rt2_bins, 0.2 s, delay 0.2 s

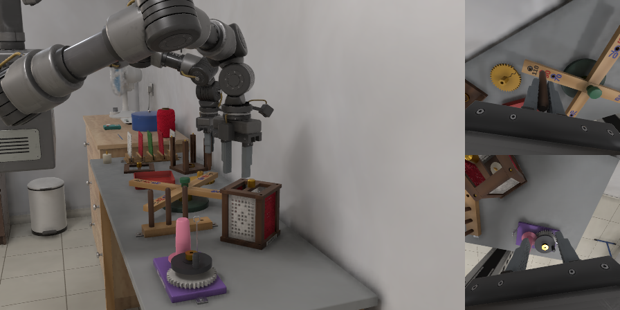R 527 -324 250, 0 0 -100, 46 -89 0, 48. L 645 295 162, 0 0 -100, -61 -79 0, 15. Base. Camera 158 -1359 541, 32 92 -23, 94 -33 0

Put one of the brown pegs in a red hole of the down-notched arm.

0 128 128 128 128 128 128 143 124 131 123 128 128 128 254 128 128 128
